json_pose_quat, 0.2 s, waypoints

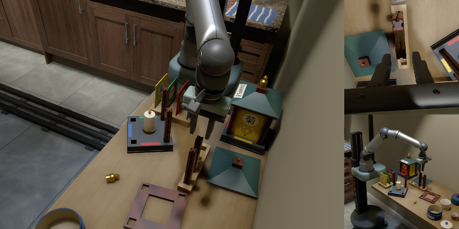R 609 217 193, 0 0 -100, 1 -100 0, 33. Camera 1120 321 686, -71 -27 -65, -41 91 8
{"arm": {"position": [0.609, 0.217, 0.193], "rotation": [0.000, 1.000, 0.005, -0.001], "gripper": 0.033}}

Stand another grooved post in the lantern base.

{"arm": {"position": [0.608, 0.216, 0.181]}}
